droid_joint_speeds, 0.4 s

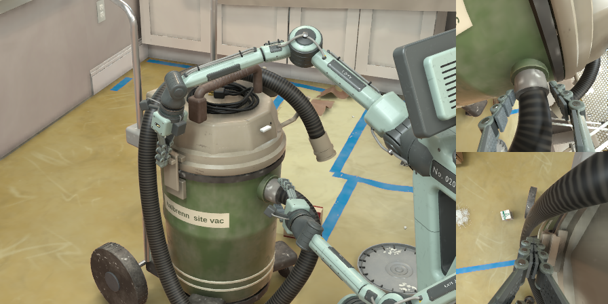R joints -35 120 13 72 109 -66 60, 551 -641 605, 12 -23 -97, -91 -42 -1, 0. L joints 34 -23 -86 66 -88 16 20, 248 -521 489, -17 -98 -11, -18 -8 98, 67. Torso joints 26. Camera 1032 970 1529, -34 -81 -47, -92 39 0

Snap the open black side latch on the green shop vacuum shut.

[-0.16, 0.22, 0.15, -0.09, 0.13, -0.06, 0.08, 0.66, 0.03, 0.02, -0.02, 0.03, -0.03, -0.02, 0.06, 0.00, -0.001]
